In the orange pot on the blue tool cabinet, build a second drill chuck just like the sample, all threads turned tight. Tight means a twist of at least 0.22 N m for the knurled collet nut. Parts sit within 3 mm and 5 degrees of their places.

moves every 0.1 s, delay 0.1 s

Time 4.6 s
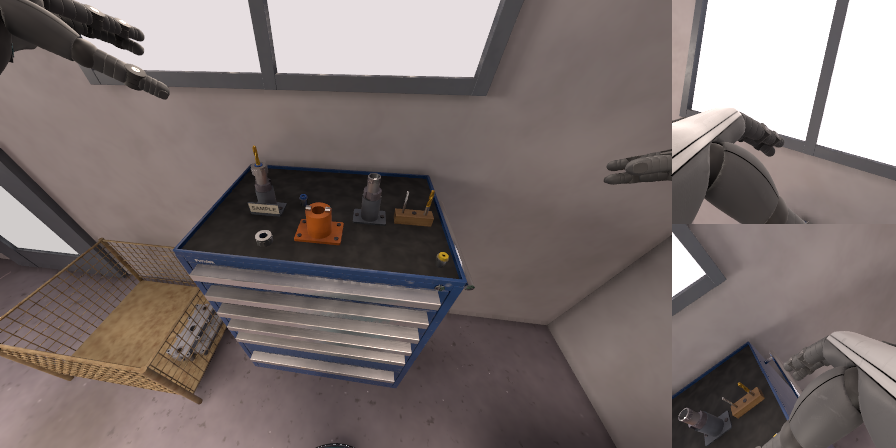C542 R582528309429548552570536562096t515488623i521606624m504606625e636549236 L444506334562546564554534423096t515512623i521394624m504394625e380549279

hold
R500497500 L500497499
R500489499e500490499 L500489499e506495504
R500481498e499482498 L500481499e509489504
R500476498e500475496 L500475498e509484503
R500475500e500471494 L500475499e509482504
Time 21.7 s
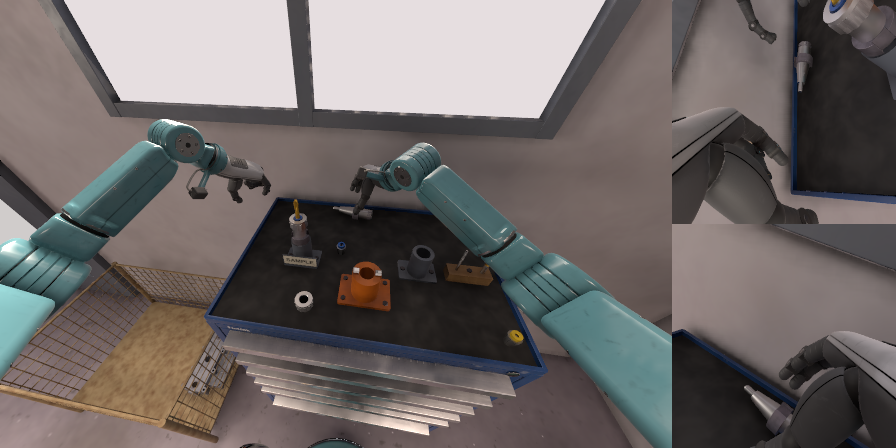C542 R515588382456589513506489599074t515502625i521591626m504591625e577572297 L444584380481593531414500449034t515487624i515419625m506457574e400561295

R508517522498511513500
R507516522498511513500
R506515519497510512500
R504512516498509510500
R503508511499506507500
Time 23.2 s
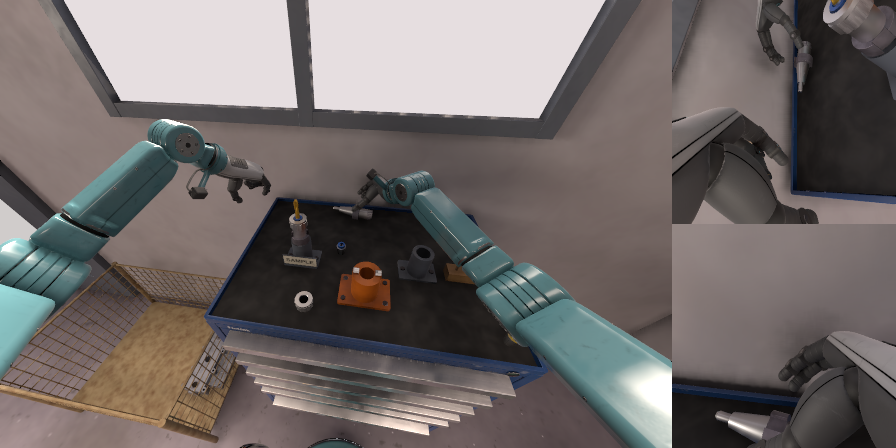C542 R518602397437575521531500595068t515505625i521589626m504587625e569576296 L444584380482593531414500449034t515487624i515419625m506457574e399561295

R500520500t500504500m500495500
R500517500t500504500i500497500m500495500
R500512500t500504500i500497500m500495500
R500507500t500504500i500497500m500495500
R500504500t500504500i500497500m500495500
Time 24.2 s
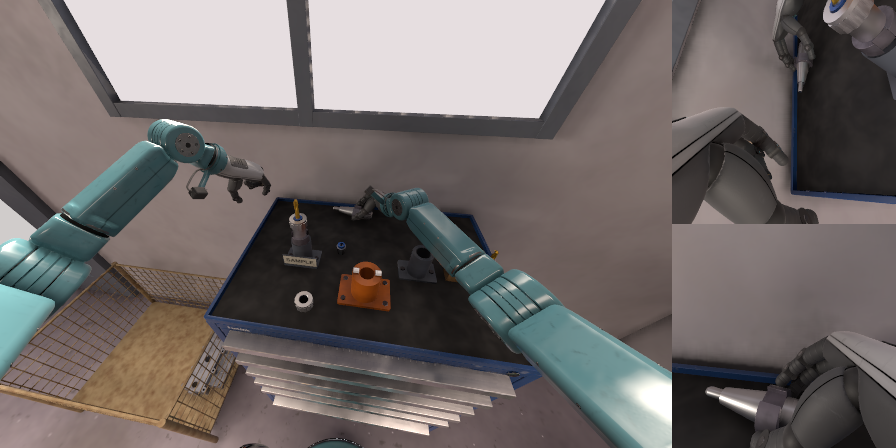C542 R518611397437575521531500595046t515516625i521579626m504575626e568578295 L444584380482593531414500449034t515487624i515419625m506457574e399561295

Ri500494500
Ri500494500
Rt500502500i500498500m500499500
Rt500512498i500493498m500496499
Rt501521496i500488497m500493498
Rt502526494i499483496m500492498
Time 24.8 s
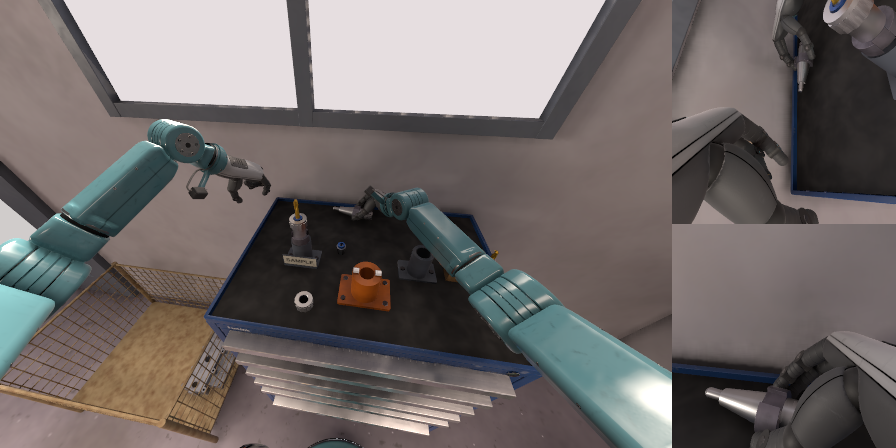C542 R518611397437575521531500595042t515517624i521573626m504574625e568578295 L444584380482593531414500449034t515487624i515419625m506457574e400561295

R500498500i499483496
R500493500t502525494i499482495m500491498e505496502
R500485500
R500475501
R501467500
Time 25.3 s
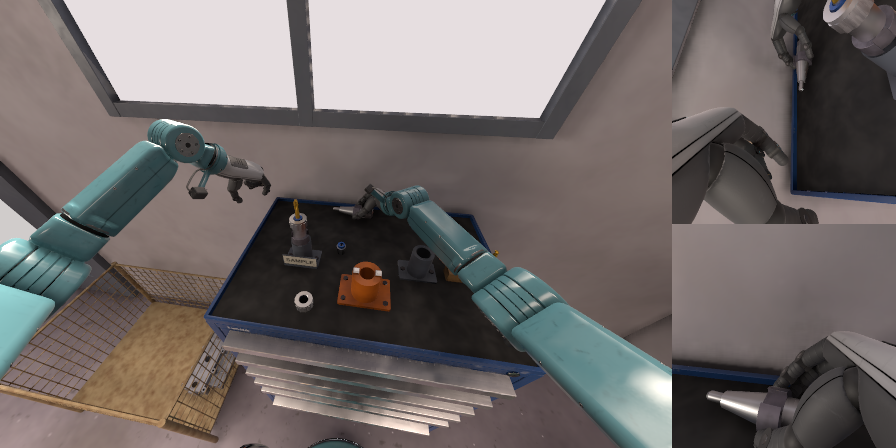C542 R518608396437575521531500595040t514518624i521572625m504573625e569576296 L444584379482593531414500449034t515487624i515419625m506457574e399561295

R503462496
R504461493500499500500
R505469492503496496500t505526494i500483496
R505478491505492492500
R505482489506490490500
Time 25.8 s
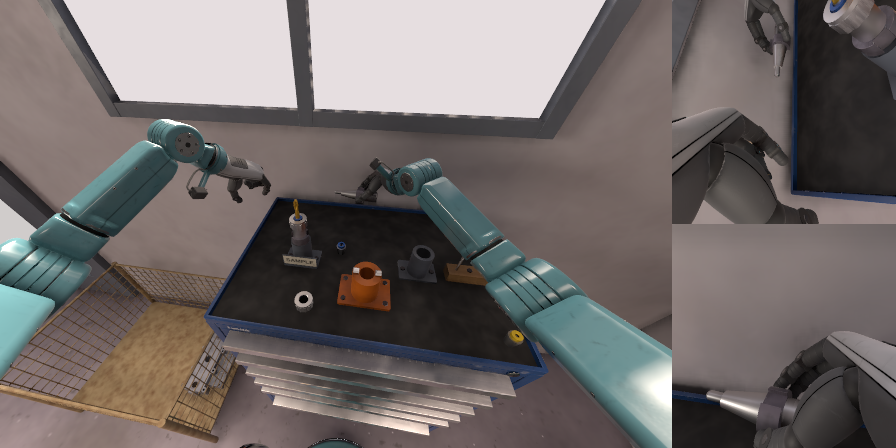C542 R520591394439577521527496596040t514518624i521572625m504573625e575573297 L444584380482593531414500449034t515487624i515419625m506457574e399561295

R506481488507490489500
R507482487507490489500
R507483486507490489500
R508483485506490489500
R508483485506490490500
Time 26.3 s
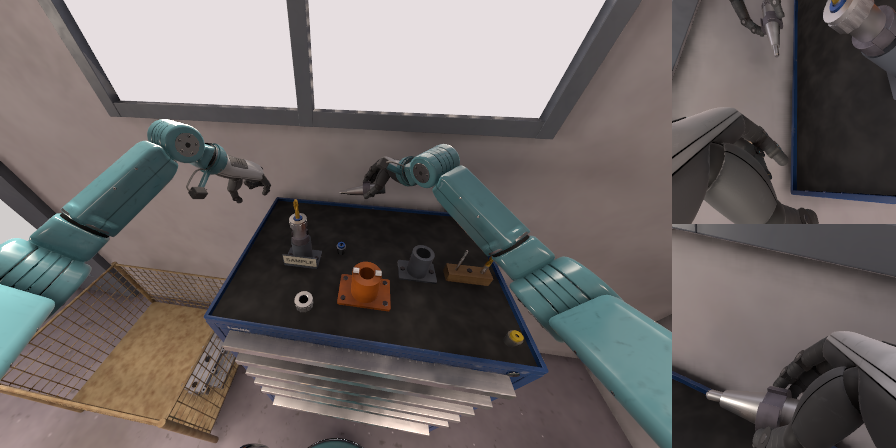C542 R524582387452585521507480598040t515518624i521572625m504573625e584571295 L444584380482593531414500449034t515487624i515419625m506457574e399561295

R508484486507490490500
R507486486507490489500
R507487486507490489500e517491496
R507488485506490489500e517491496
R508489485506490489500e516492495
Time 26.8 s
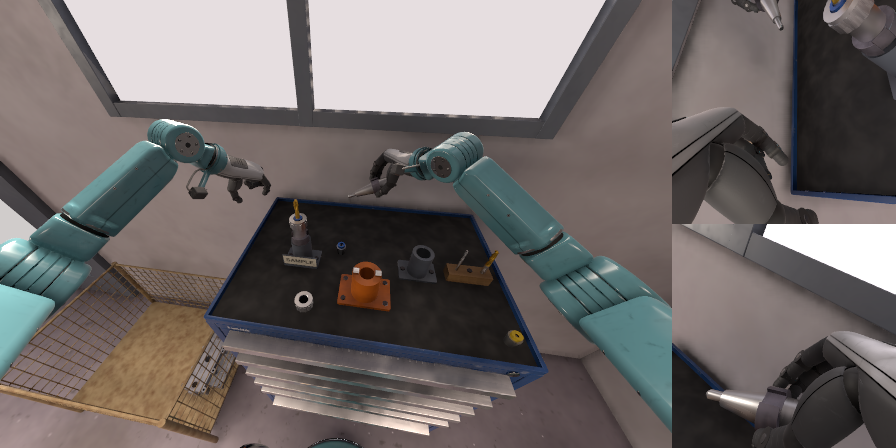C542 R529575380466591525483468593040t515518624i521572625m504572625e593567293 L444584380482593531414500449034t515487624i515419625m506457574e400561295

R508490484506490489500e515494494
R508490484507490490500e516494493
R508493484507490490500e517494492
R508495485507490489500
R508497484506490489500
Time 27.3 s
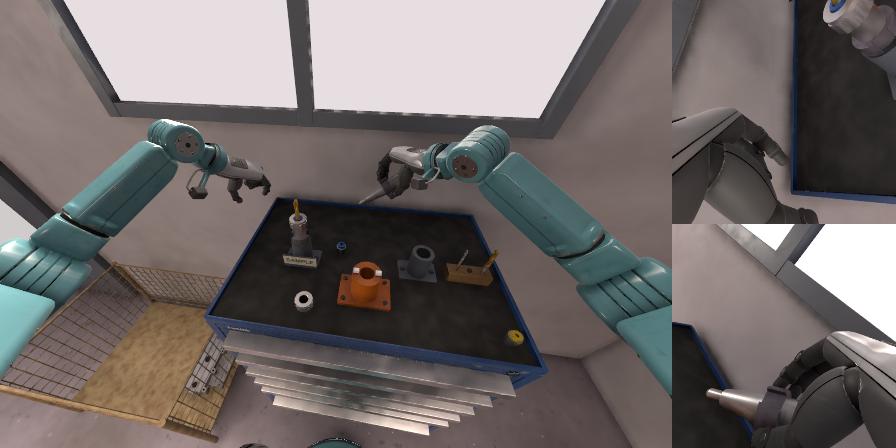C542 R533572372480593532460463584040t516517624i522572625m504572625e602564289 L444584380482593531414500449034t515487624i515419625m506457574e399561295

R508498484506490489500
R508499484506491489500
R508499484507491489500
R508500484507490489500
R508500484506490489500
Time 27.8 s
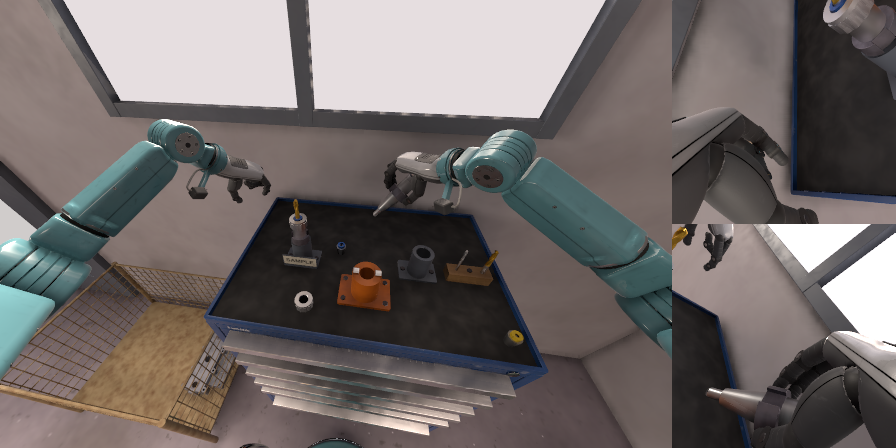C542 R538571363493591541438464570039t516517625i522572625m504572625e610562283 L444584380482593531414500449034t515487624i515419625m506457574e399561295

R508501484506490489500
R508501484507490489500
R508501484506490489500
R508501485506490490500
R508501485507490490500
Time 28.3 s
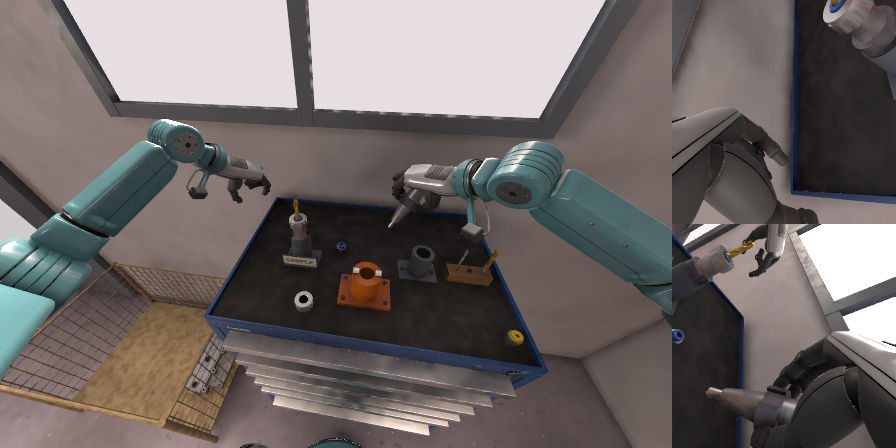C542 R543572355503586552420471552039t517517625i522572625m504572625e617560277 L444584380482593531414500449034t515487624i515419625m506457574e399561295

R508502485507490489500t500527494
R508502484506491489500
R508503484506491489500
R508503484507490489500
R508502485507490489500
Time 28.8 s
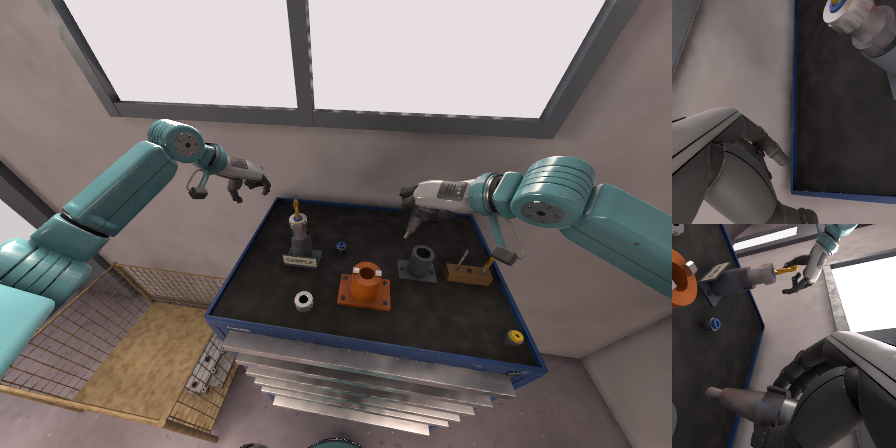C542 R548574348509577563407483533039t516518625i522572625m504572625e623558269 L444584380482593531414500449034t515487624i515419625m506457574e399561295

R508502485506490489500
R507502487505492490500
R506502489505493492500
R504501492503495495500
R503500494502497497500
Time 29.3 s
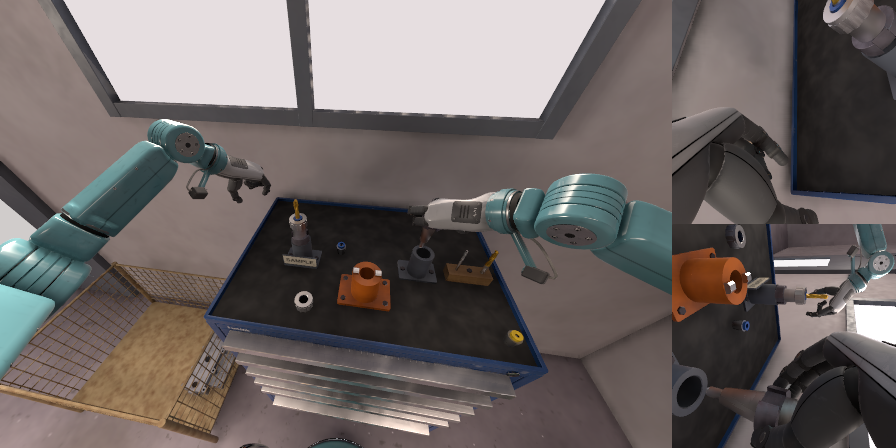C542 R552575341511568573401498517039t517518625i522572625m504572625e627555263 L444584380482593531414500449034t515487624i515419625m506457574e399561295

hold
hold
R500499499500500499500
hold
Rt499526493m501492497
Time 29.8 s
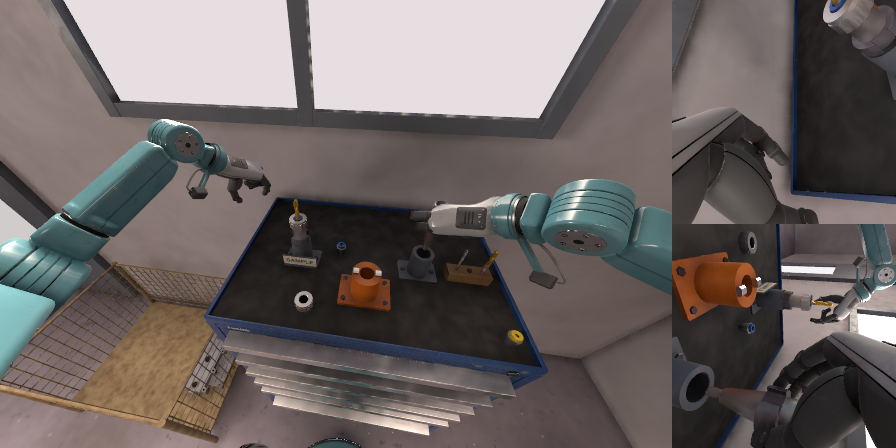C542 R552576340511567574401500515039t517518625i522572625m504572625e628554262 L444584380482593531414500449034t515487624i515419625m506457574e399561295

R500499500
R499504499
R498509498
hold
R499501499
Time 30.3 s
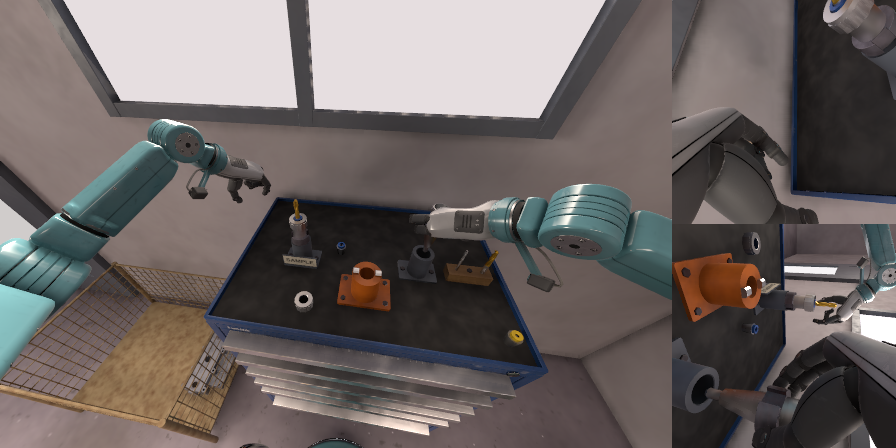C542 R552578340511567574401500515039t515518624i522572625m505573625e628556262 L444584380482593531414500449034t515487624i515419625m506457574e399561295

hold
hold
hold
R500501499
R500503500
R500505500
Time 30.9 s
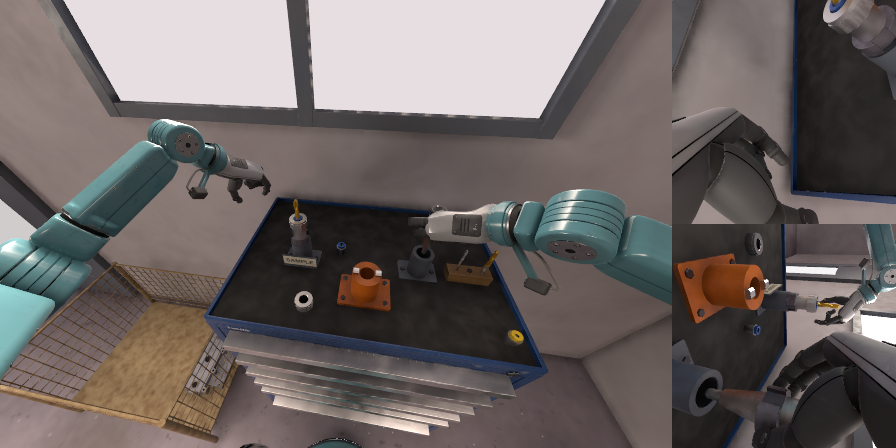C542 R552579340511567574401500515039t515518624i522572625m505573625e628556261 L444584380482593531414500449034t515487624i515419625m506457574e399561295

R500505499
R500504499
R500504499
R500504500
R500504500t501526493
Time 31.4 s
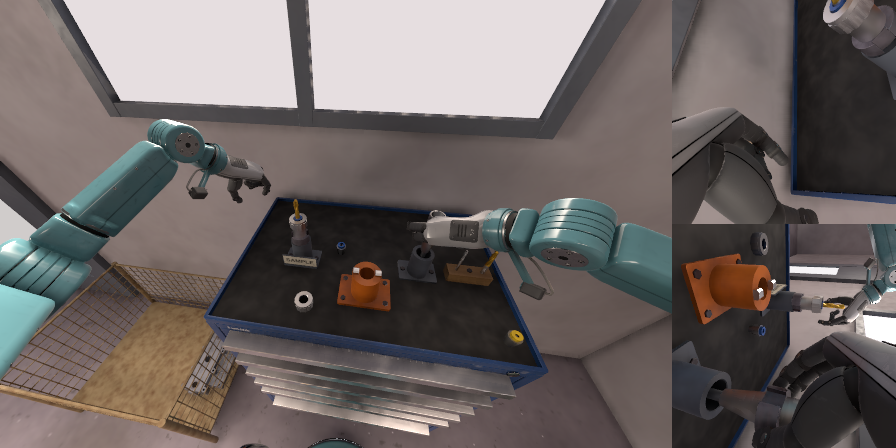C542 R552582340511567574401500515039t515518624i522572625m505573625e628557261 L444584380482593531414500449034t515487624i515419625m506457574e399561295

R500504499
R500505499
R500504499
R499504500
R499504500
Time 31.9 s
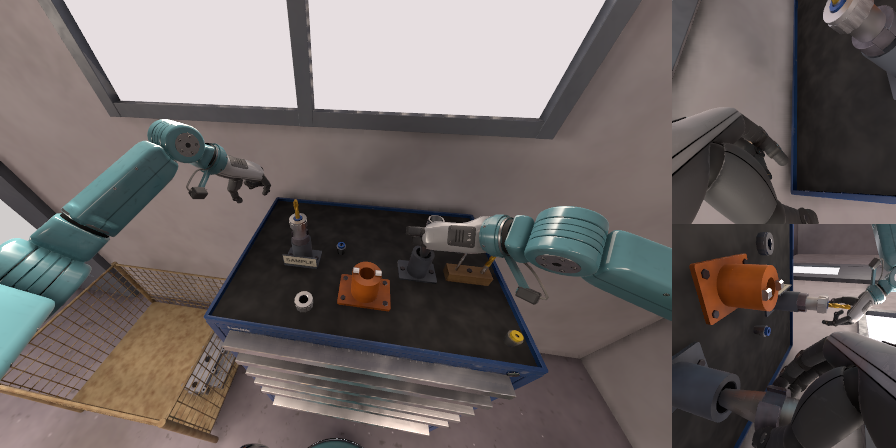C542 R552585340511567574401500515039t515518624i522572626m505573625e628558260 L444584380482593531414500449034t515487624i515419625m506457574e399561295

R500504499
R500504499
R500504499
R500505499
R500505499
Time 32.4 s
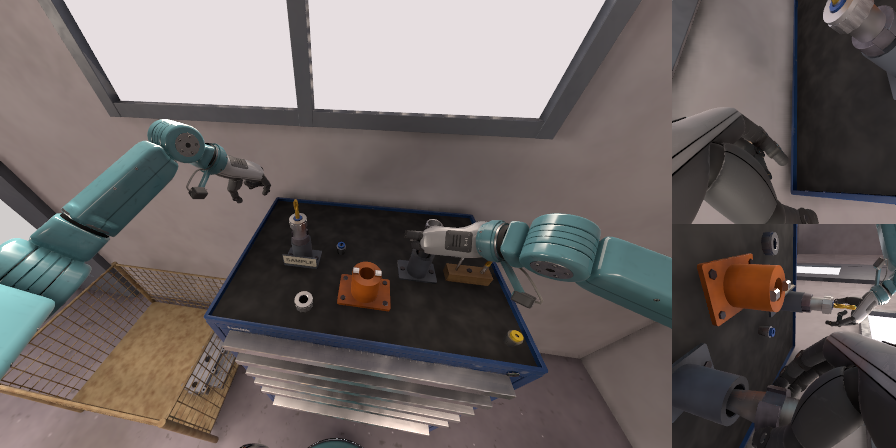C542 R552588340511567574401500515039t515518624i522572626m505573625e628559260 L444584380482593531414500449034t515487624i515419625m506457574e399561295

R500504500
R499504500t502526494i498483496
R499504499
R500504499
R500505499500500499500
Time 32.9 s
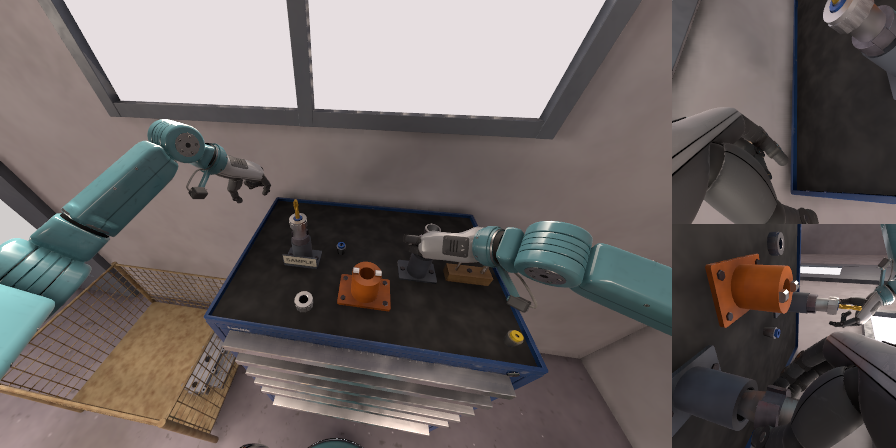C542 R552591340511567574401500515039t517518624i521572626m505573625e627561259 L444584380482593531414500449034t515487624i515419625m506457574e399561295

R500505500
R500504500
R500504499
R500504499
R500504500
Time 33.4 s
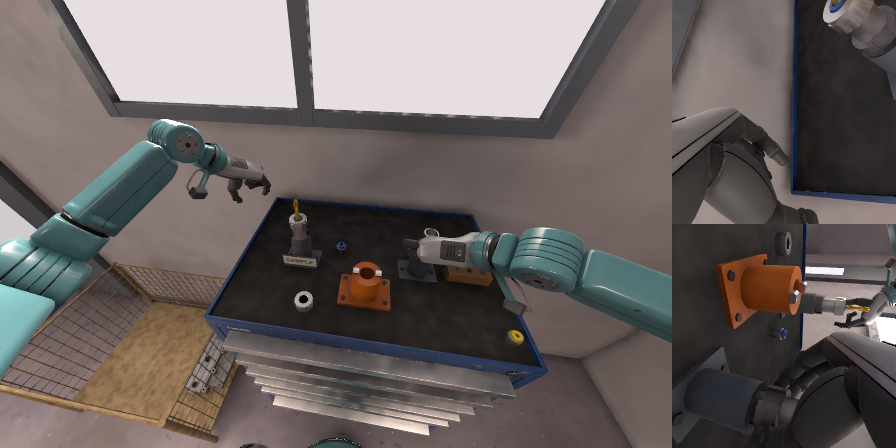C542 R552595340512567574401501515039t517518624i521573626m505573625e627562259 L444584380482593531414500449034t515487624i515419625m506457574e399561295

R500504500
R500504499
R500504499
R500505499
R500498499
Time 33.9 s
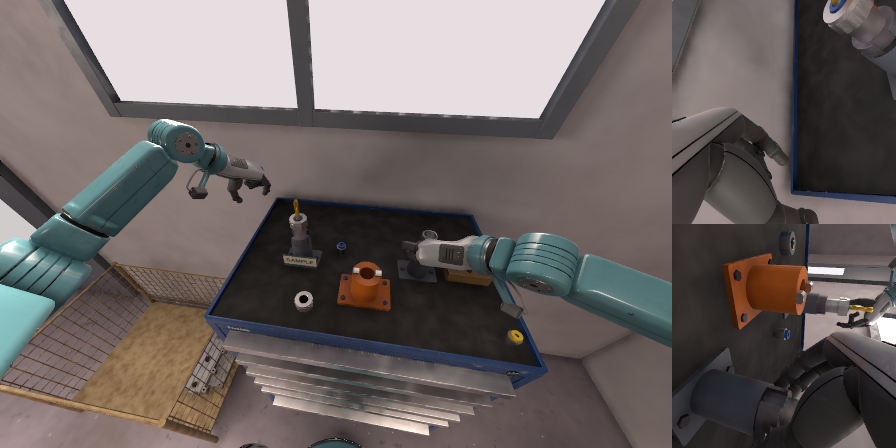C542 R552596340512566574401501515039t515518624i520572626m504573625e627563259 L444584380482593531414500449034t515487624i515419625m506457574e400561295

hold
hold
R500499500
hold
Rt500526493
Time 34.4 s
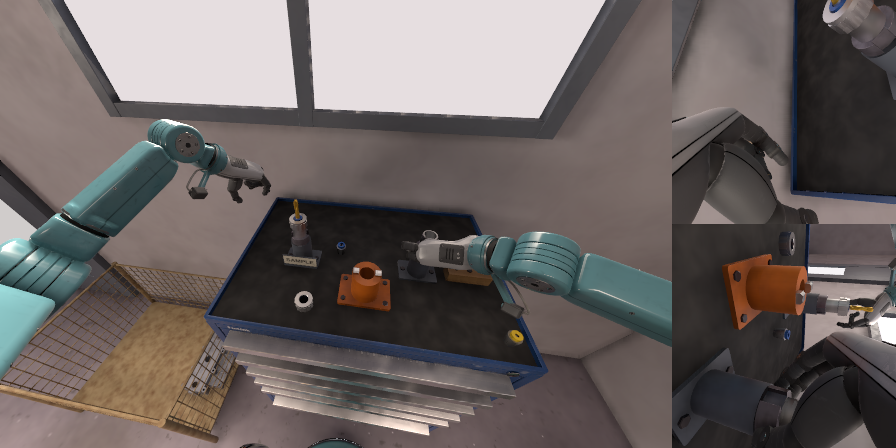C542 R552596340512567574401501515040t516518624i521572626m505573625e627563259 L444584380482593531414500449034t515487624i515419625m506457574e399561295

R500500500t500515497i500490498m500495498
Rt500501500i500499500m500499500
Rt500499500i500501500m500501500
Rt500499500i500502500m500502500
Rt500499500i500502500m500502500
Rt500498500i500503500m500503500
Rt500493500i500508500m500507500
Rt500489500i500513500m500512500
Rt499488500i500514500m500514500
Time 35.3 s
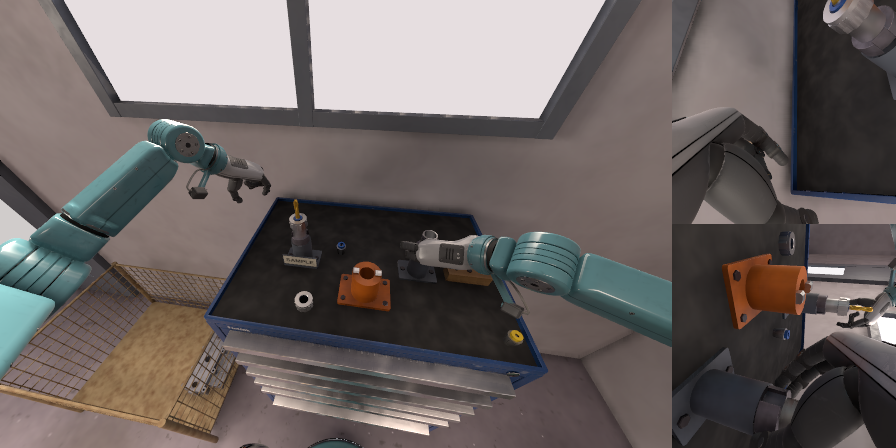C542 R552596340512567574401501515057t516510625i521582626m505581625e627563259 L444584380482593531414500449034t515487624i515419625m506457574e400561295

Rt499492500
hold
Rt500499500
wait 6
R500498499
R499495496
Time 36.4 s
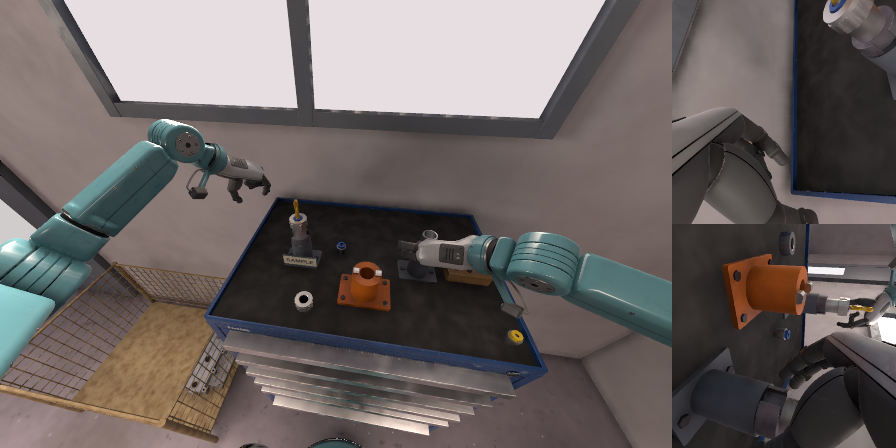C542 R552596340512567574401501515074t515502625i521591626m504591625e627562259 L444584380482593531414500449034t515487624i515419625m506457574e400561295

R499490493
R499486491
R498482488
R498479487
R498476488
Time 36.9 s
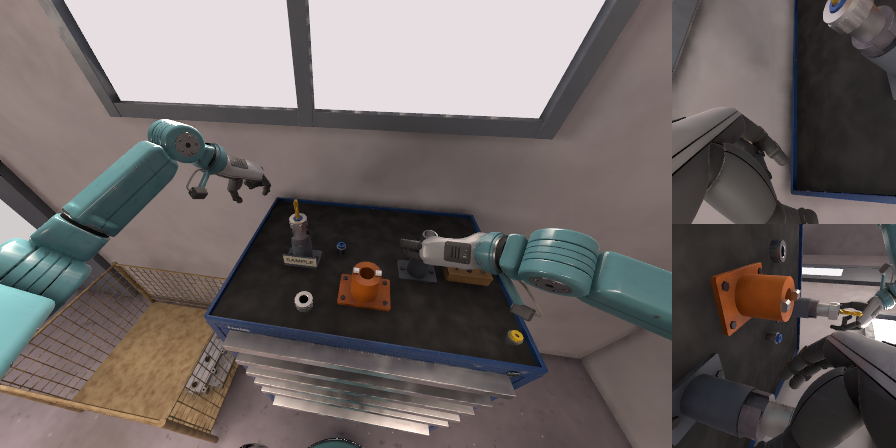C542 R551589335512567574401501515074t515502625i521591626m504591625e629559257 L444584380482593531414500449034t515487624i515419625m506457574e399561295

R498475490
R499476494
R500478498
R500483500
R499488500
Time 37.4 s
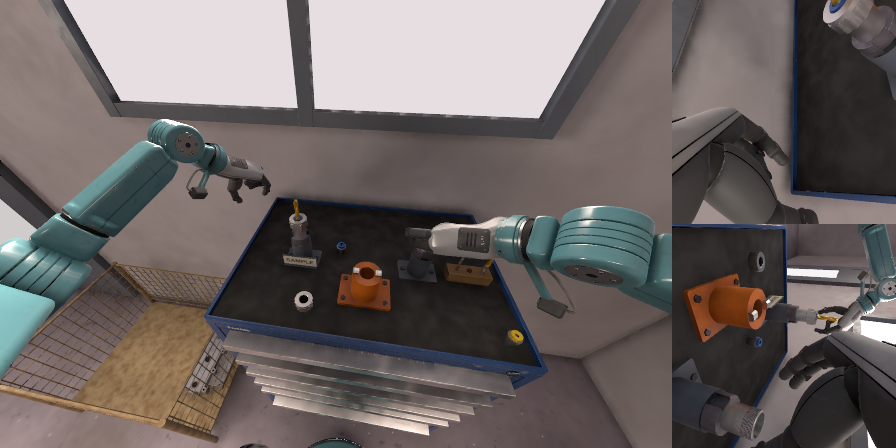C542 R551576332512567574401501515074t515502625i521591626m504591625e630554259 L444584380482593531414500449034t515487624i515419625m506457574e400561295

R500492500
hold
hold
hold
R500501501499502501500t500504500i500497500m500495500 L501491500
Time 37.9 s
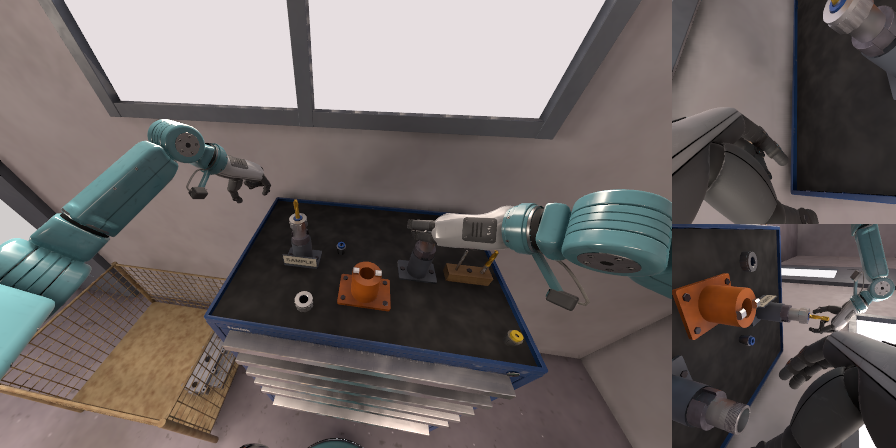C542 R551573332512567574401501515074t515502625i521591626m504591625e629554259 L444584380482593531414500449034t515487624i515419625m506457574e399561295

R500500502498503502500i500492500 L502481499
R500500503497504502500i500497500m500495500 L503470499
R500500503497505501500t500504500i500498500m500496500 L506463498
R500500504496506502500t500504500i500497500 L513458495
R500500504495507503500i500497500 L522458492500501500500
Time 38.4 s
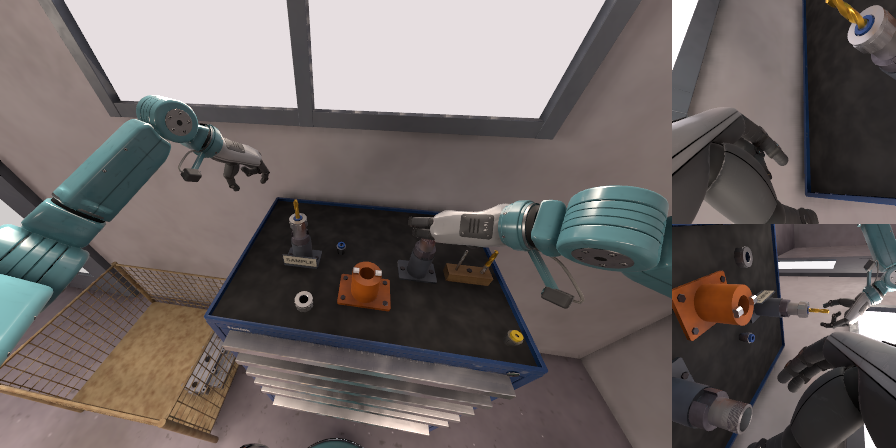C542 R551574333515570570402499522064t515507625i521586626m505585625e628555262 L446570379482593531414500448034t515487624i515419625m506457574e402554299

R500501504495507503500t500503500 L534467488500503500500
R500501505495508503500t500505500i500498500m500497500 L543479485500504500500
R500501506494509503500t500501500i500499500m500499500 L548490483500504500500
R500500506493510504500t500505500i500497500m500498500 L550497482500503500500
R500500506492510504500t500499500i500500499m500501500 L550500482500503500500
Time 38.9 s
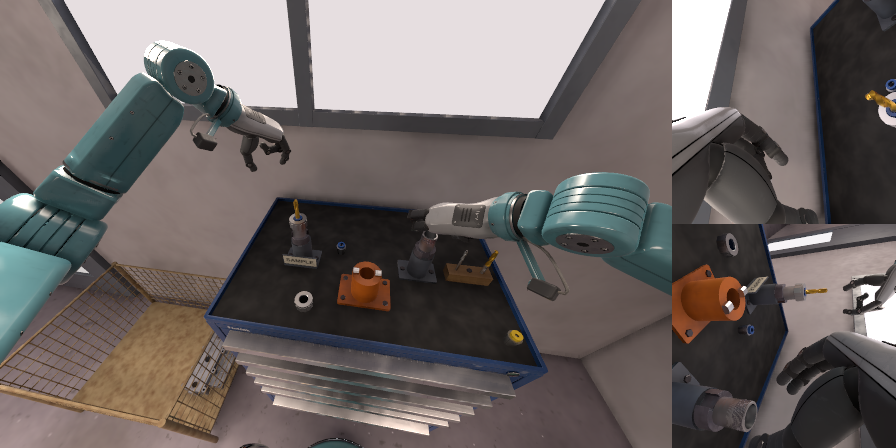C542 R551575335520578559407497537056t515511625i521583626m505583625e625556268 L467557371483593533412500453034t515487624i515419625m506457574e412549304

R501501507492510504500 L550500482500504500500
R501501507493510504500i500502500 L550502483500504500500
R500500506493510504500 L549507483500504500500e525499507
R500500506493510503500 L544518484500503500500
R500501506493510503500 L537530487500503500500
